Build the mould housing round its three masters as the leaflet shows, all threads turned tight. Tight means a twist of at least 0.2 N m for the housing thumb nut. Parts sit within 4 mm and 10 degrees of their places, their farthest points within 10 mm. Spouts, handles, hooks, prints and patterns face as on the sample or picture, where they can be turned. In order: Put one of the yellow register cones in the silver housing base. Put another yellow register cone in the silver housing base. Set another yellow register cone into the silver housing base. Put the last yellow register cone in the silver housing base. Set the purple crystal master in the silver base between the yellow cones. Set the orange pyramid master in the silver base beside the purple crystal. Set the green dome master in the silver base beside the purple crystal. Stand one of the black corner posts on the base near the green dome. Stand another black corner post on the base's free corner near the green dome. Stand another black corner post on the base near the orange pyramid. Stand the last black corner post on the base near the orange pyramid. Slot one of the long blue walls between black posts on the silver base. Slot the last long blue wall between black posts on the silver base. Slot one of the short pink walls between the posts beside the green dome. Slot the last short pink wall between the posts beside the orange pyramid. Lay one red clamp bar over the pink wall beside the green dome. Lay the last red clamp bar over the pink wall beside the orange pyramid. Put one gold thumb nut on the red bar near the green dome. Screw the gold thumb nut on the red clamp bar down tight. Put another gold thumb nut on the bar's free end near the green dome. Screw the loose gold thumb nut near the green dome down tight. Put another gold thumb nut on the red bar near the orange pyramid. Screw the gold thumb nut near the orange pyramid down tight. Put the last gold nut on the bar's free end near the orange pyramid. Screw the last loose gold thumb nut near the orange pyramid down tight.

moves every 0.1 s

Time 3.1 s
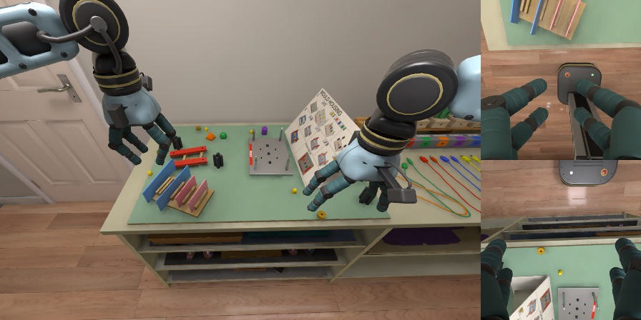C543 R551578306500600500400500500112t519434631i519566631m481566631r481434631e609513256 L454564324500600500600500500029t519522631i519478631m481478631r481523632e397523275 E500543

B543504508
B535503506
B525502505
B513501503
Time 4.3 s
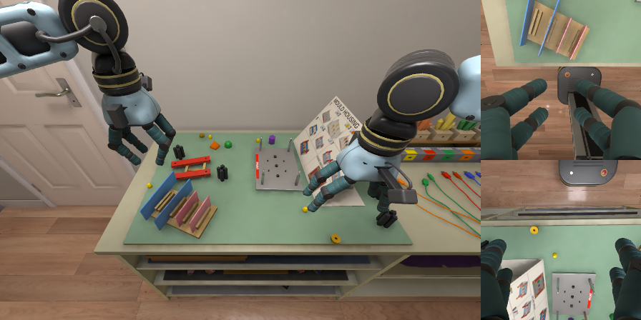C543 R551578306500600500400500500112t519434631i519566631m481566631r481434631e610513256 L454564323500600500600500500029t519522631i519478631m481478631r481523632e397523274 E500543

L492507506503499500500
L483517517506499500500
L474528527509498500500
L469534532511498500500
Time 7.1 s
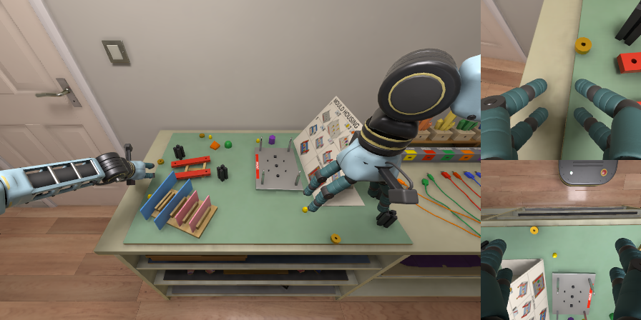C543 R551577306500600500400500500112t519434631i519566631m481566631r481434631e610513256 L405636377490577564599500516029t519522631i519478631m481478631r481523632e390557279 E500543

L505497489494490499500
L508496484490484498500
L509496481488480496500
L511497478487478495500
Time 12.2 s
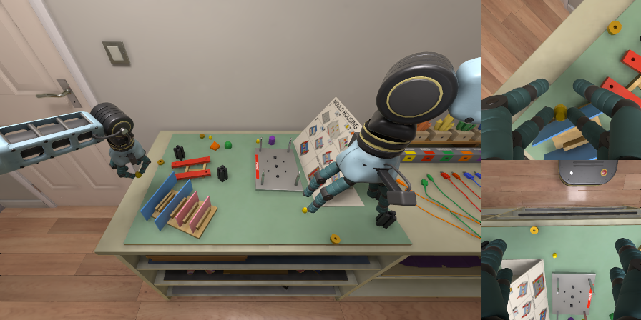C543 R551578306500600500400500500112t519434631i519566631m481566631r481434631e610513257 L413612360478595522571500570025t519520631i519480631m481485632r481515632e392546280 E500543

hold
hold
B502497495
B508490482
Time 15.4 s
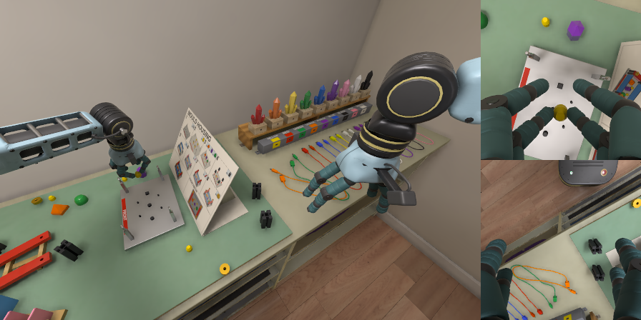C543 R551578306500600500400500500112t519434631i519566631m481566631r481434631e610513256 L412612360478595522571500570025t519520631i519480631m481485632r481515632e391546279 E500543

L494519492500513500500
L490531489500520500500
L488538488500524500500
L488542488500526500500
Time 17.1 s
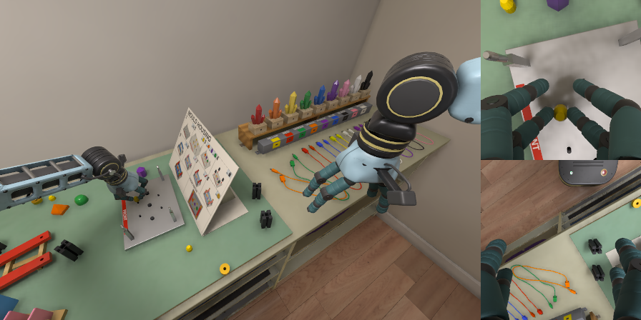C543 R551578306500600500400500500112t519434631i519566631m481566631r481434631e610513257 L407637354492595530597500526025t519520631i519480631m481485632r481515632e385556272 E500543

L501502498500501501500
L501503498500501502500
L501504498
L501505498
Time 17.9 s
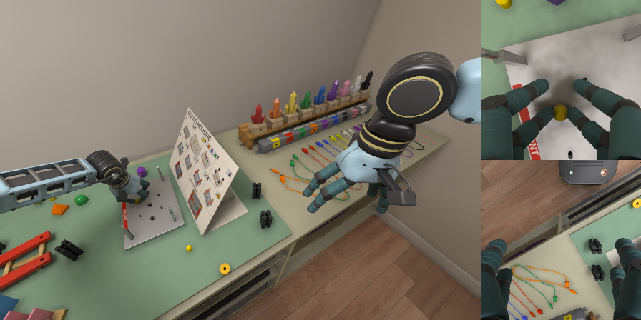C543 R551578306500600500400500500112t519434631i519566631m481566631r481434631e610513257 L407641354490595529597502525025t519520631i519480631m481485632r481514632e385556273 E500543

hold
L501500499
hold
hold
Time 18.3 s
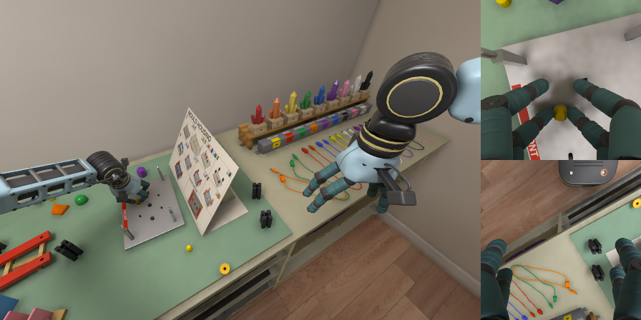C543 R551578306500600500400500500112t519434631i519566631m481566631r481434631e610513257 L407641354490595530597502525025t519520631i519480631m481485632r481514632e385557273 E500543

Lm500502499r500499499
Lm500501500r500501500
Lt500502500i500498500m500498500r500502500
Lt500505500i500495500m500496500r500504500
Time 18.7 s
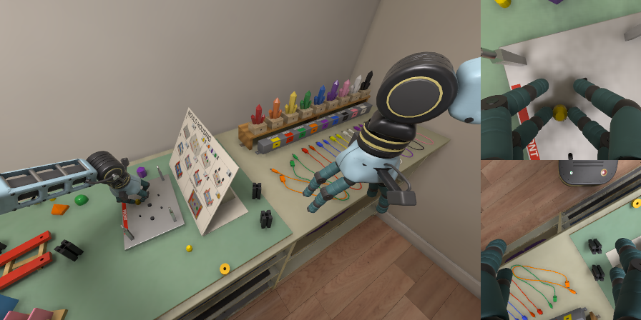C543 R551578306500600500400500500112t519434631i519566631m481566631r481434631e610513257 L407641354490595530597502525027t519521631i519479631m481483632r481516632e385557273 E500543

Lt500503500i500497500r500504500
Li500499500
Lm500495499r500506499
Lt500499500m500496499
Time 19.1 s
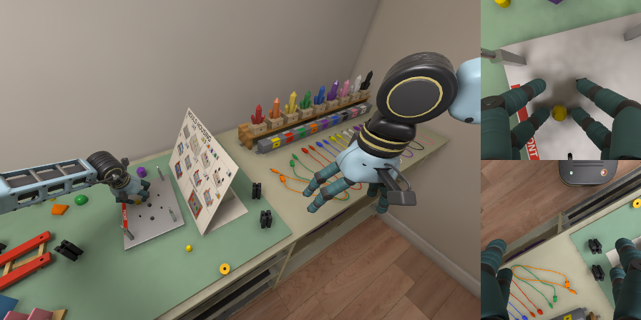C543 R551578306500600500400500500112t519434631i519566631m481566631r481434631e610513256 L407641354490595530597502525031t519524631i519477631m481478632r481521632e385557273 E500543

L500495499r500503499
L500486499m500499499
L500473499
L501459500e497486495
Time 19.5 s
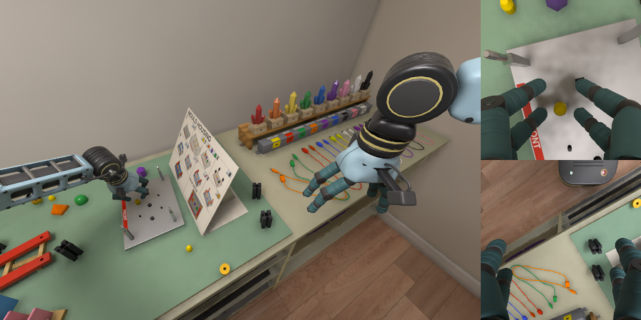C543 R551578306500600500400500500112t519434631i519566631m481566631r481434631e610513256 L407635354490595530597502525030t519523631i519477631m481477631r481523631e385555272 E500543

L501451499e496483493
L501447499
L501451499
L500459500
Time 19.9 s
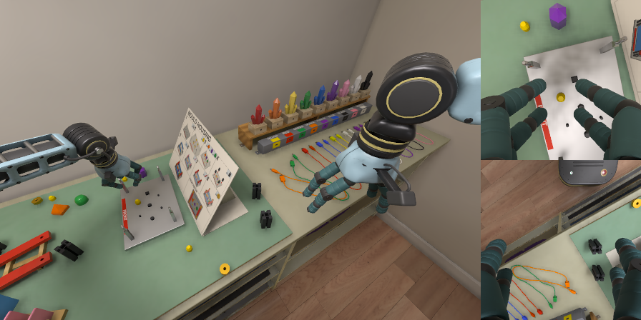C543 R551578306500600500400500500112t519434631i519566631m481566631r481434631e610513257 L407618354491595530597502525030t519523631i519477631m481477631r481523631e383550268 E500543

L501473499
L500486499499500501500
L500495499
hold
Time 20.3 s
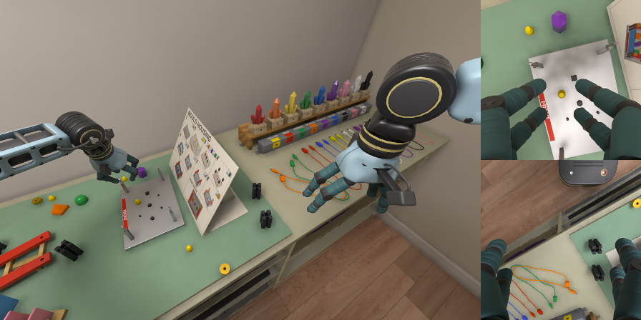C543 R551578306500600500400500500112t519434631i519566631m481566631r481434631e610513257 L407613354490595529597503525030t519523631i519477631m481477631r481523631e383548268 E500543

hold
hold
L493497507503503500500t500499500i500501500m500501500r500499500
L485497516506506501500
L475501526509509501500
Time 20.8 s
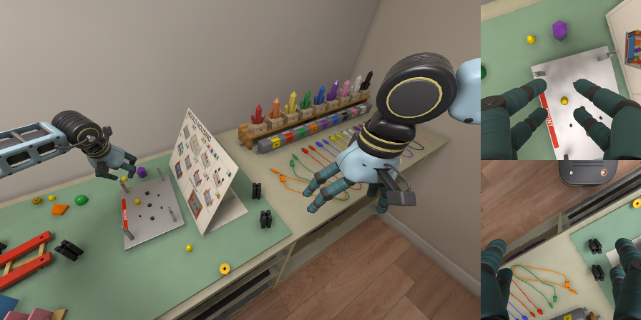C543 R551578306500600500400500500112t519434631i519566631m481566631r481434631e610513257 L405612356491594532598502522029t519522631i519477631m481477631r481523631e383549268 E500543

L470508532511511501500
L467514535513513501500
L466519536513513501500
L467523535514514500500
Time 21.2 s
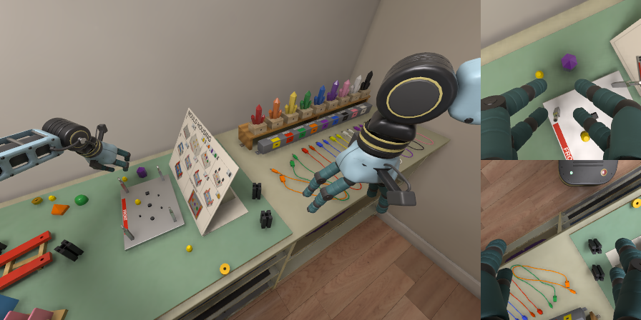C543 R551578306500600500400500500112t519434631i519566631m481566631r481434631e610513257 L392617371497588547600501505028t519522631i519478631m481477631r481522631e384552270 E500543

L469527533514513499500
L472532529514513499500
L476535524513512499500
L483533516511510500500
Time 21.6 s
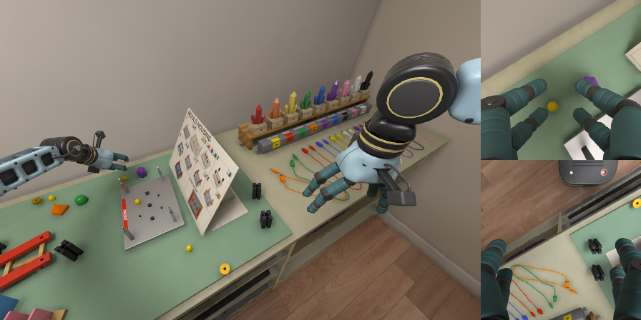C543 R551578306500600500400500500112t519434631i519566631m481566631r481434631e610513256 L383629381507580559599499489028t519522631i519478631m481477631r481522631e387560275 E500543

L490527508508508500500
L495517502505504500500
L498507499503502500500
L501501499
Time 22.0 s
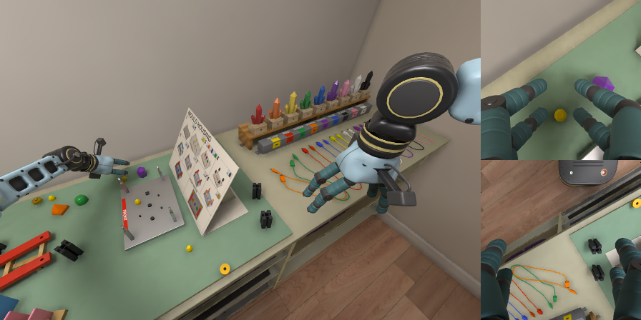C543 R551578305500600500400500500112t519434631i519566631m481566631r481434631e610513256 L381634383510577563599500484028t519522631i519478631m481477631r481522631e390567277 E500543

hold
hold
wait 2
L500505499t500498499i500503499m500502499r500497499
L500511499t500493498i500510498m500510498r500490498
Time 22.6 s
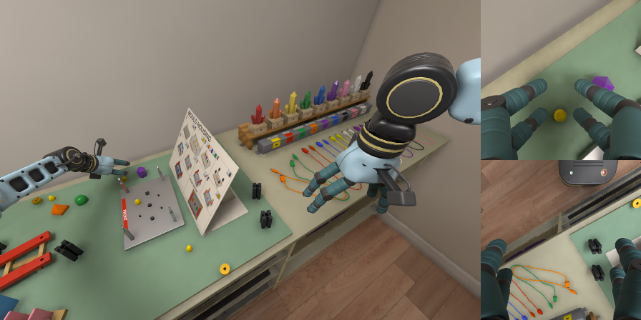C543 R551578306500600500400500500112t519434631i519566631m481566631r481434631e610513256 L381635383511576564599500484028t519522631i519478631m481478631r481522631e390567277 E500543

L500516499t500497499i500503499m500503499r500497499
L501517498t500493498i500510497m500510497r500490497
L501515498t500503501i500496501m500497501r500504501
L501512498m500496502
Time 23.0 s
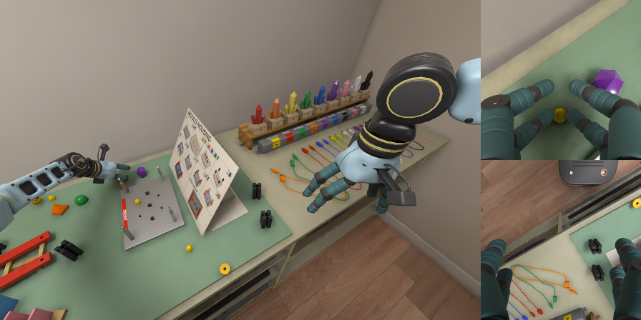C543 R551578306500600500400500500112t519434631i519566631m481566631r481434631e610513256 L381641383511576564599500484014t519516629i519485629m481485629r481514629e392571278 E500543

L500507499i500494502r500506502
L501505499
hold
hold
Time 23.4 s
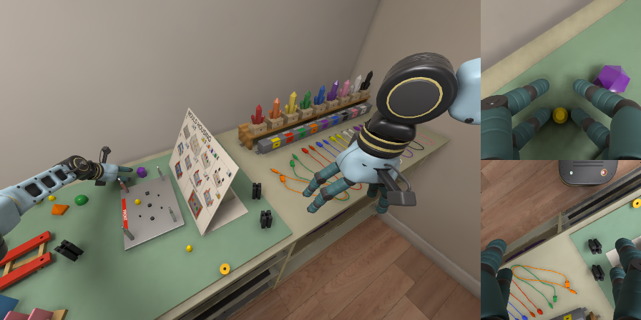C543 R551578306500600500400500500112t519434631i519566631m481566631r481434631e610513256 L381644383511576564599500484024t519520631i519480631m481480631r481520631e393572279 E500543

hold
Lm500505500r500496500
Lr500496500
Lm500505500r500496500
Lm500505500r500495500
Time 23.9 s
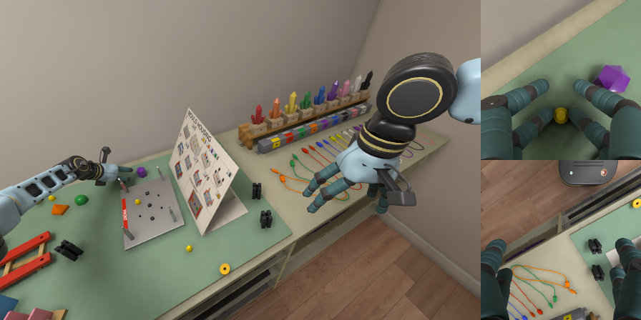C543 R551578306500600500400500500112t519434631i519566631m481566631r481434631e610513256 L381644383510576564599500484024t519520631i519480631m481484631r481517631e393572279 E500543

hold
Lm500505500r500496501
Lm500506499
Lm500507498r500495500
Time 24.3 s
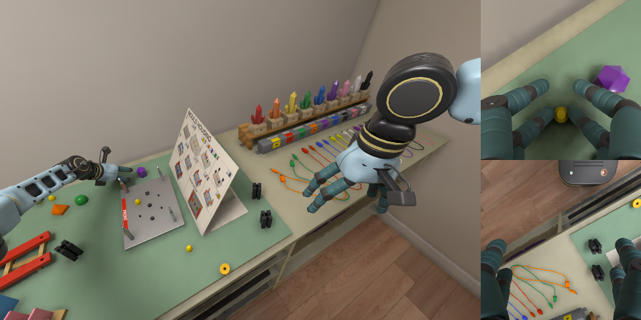C543 R551578306500600500400500500112t519434631i519566631m481566631r481434631e610513257 L381644383510576564599500484024t519520631i519480631m481485632r481516633e393572279 E500543

Lm500509497r500493498
Lr500491497
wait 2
L501487498
L504474497
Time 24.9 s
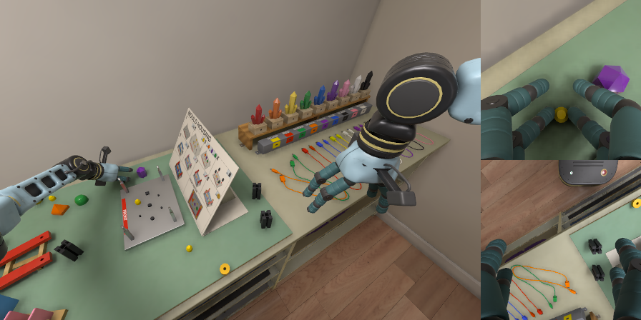C543 R551578306500600500400500500112t519434631i519566631m481566631r481434631e610513256 L381643383510577564599500484024t519520631i519480631m481486632r481515633e393572278 E500543

L512460494
L522454488e479464483
L535456481e479464479
L544465475499500500500e482472477
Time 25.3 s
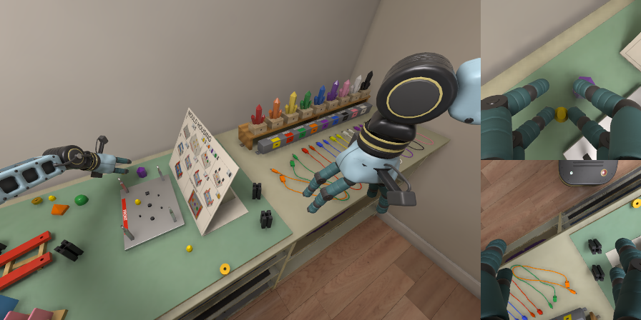C543 R552578305500600500400500500112t519434631i519566631m481566631r481434631e610513256 L386630381510576564599501484024t519520631i519480631m481486632r481515633e385560272 E500543

L551476472
L555486471
L556496471
L555506471
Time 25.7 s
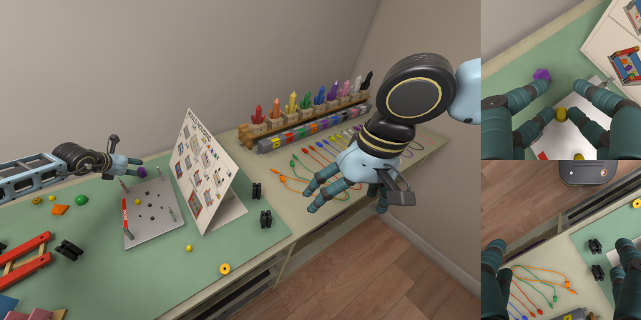C543 R551578306500600500400500500112t519434631i519566631m481566631r481434631e610513257 L403622371509577563599501484025t519520631i519480631m481486632r481515633e381556265 E500543

L552519473
L546529476
L533532483
L519530489
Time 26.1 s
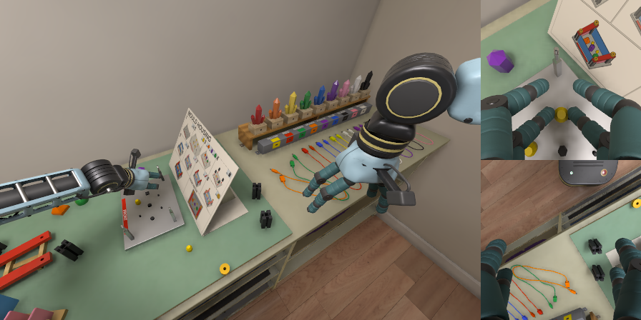C543 R551578306500600500400500500112t519434631i519566631m481566631r481434631e610513257 L422631362510577563599501484025t519520631i519480631m481486632r481515633e381558266 E500543

L508519495
L503509497
hold
hold
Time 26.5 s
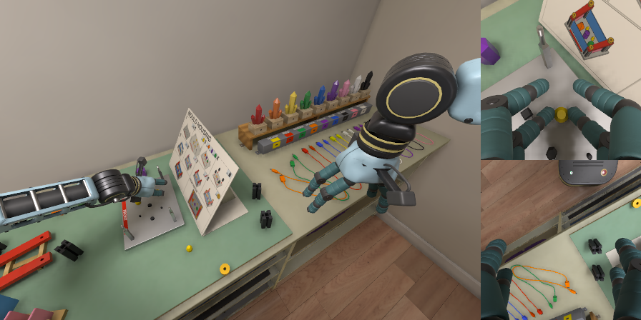C543 R551578306500600500400500500112t519434631i519566631m481566631r481434631e610513257 L424636361510577563599500484025t519520631i519480631m481486632r481515633e382560267 E500543

hold
hold
L499501500500500499500
L498503499501500498500
L498504499
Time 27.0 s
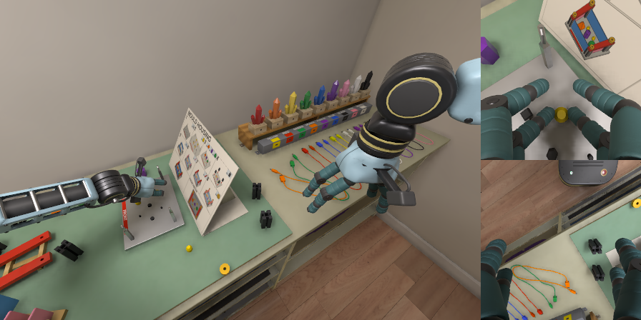C543 R551578306500600500400500500112t519434631i519566631m481566631r481434631e610513257 L424637361511577563599499484025t519520631i519480631m481486632r481515633e382561267 E500543

L499505499
L500505499
L501505499
L500504499
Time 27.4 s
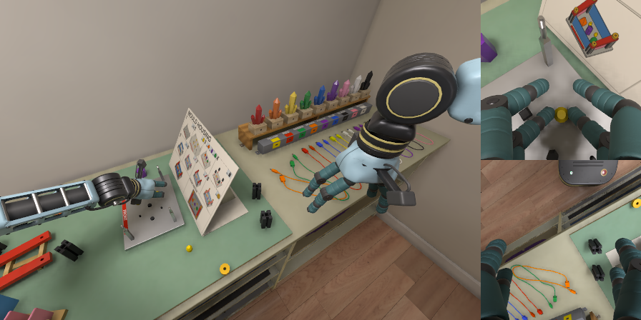C543 R551578306500600500400500500112t519434631i519566631m481566631r481434631e610513257 L423639361512576564599499484025t519520631i519480631m481486632r481515633e382561267 E500543

L500503499
L500502499
hold
hold
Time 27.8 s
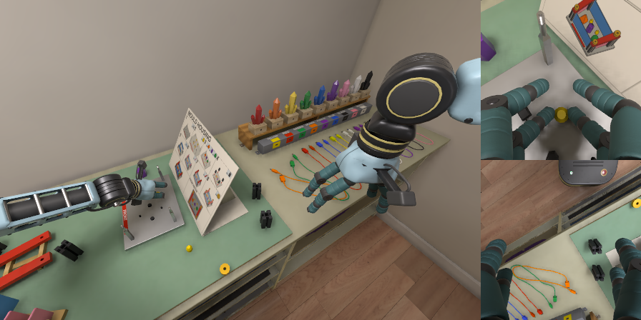C543 R551578306500600500400500500112t519434631i519566631m481566631r481434631e610513257 L423640361511576564599499484025t519520631i519480631m481486632r481515633e382562268 E500543

hold
Lm500501499r500498499
Lm500501500r500501500
Lt500502500i500498500m500498500r500502500
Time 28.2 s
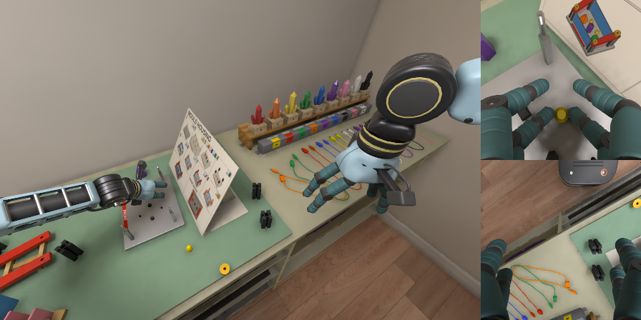C543 R551578306500600500400500500112t519434631i519566631m481566631r481434631e610513257 L423640361511576564599499484025t519520631i519480631m481485632r481516633e382562268 E500543

Lt500505500i500495500m500496500r500504500
Lt500502500i500498500
Lm500494499r500506499
Lm500494499r500506499
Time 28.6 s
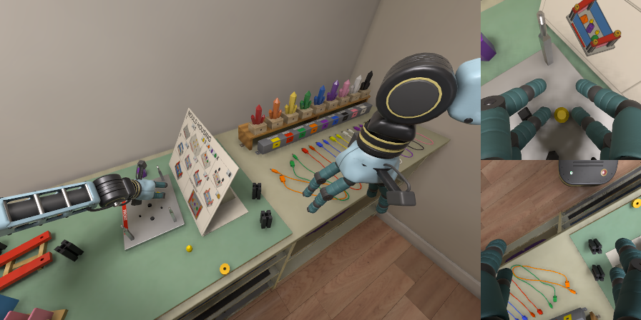C543 R551578306500600500400500500112t519434631i519566631m481566631r481434631e610513257 L423640361511576564599499484030t519523631i519477631m481480632r481522632e382562268 E500543

Lr500504499
L500494497500502500500r500501499e499493500
L500484495499504500500m500499500
L499476484498510501500
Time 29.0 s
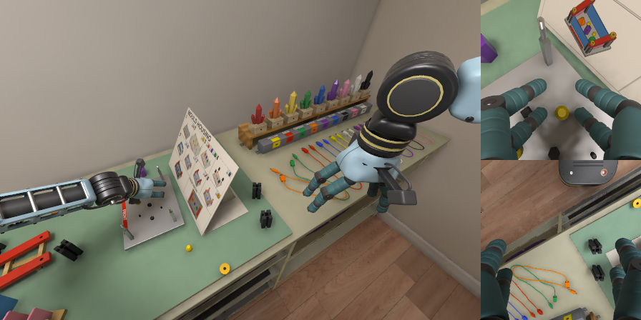C543 R551578306500600500400500500112t519434631i519566631m481566631r481434631e610513256 L423638360513576563598499482030t519523631i519477631m481476631r481524631e382559267 E500543

L500475466495518501500
L503479450494526502500
L510485441494530502500
L518490440494531503500
